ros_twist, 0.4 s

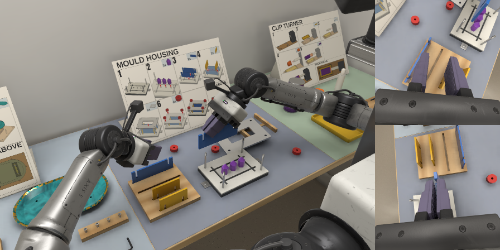R 499 56 169, 1 75 -66, 100 -1 1, 4. L 523 227 157, 27 -73 -62, -94 -35 -1, 28. Base. Camera -74 454 693, 70 -40 -59, -50 -86 -1

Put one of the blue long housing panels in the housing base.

right_twist: {linear: {x: -0.011, y: -0.075, z: -0.163}, angular: {x: -0.02, y: 0.01, z: -0.01}}
right_gripper: {position: 0.000}
left_twist: {linear: {x: 0.107, y: -0.106, z: -0.117}, angular: {x: 0.04, y: 0.03, z: -0.76}}
left_gripper: {position: 0.020}
cmd_vel: {linear: {x: 0.000, y: 0.000}, angular: {z: 0.000}}
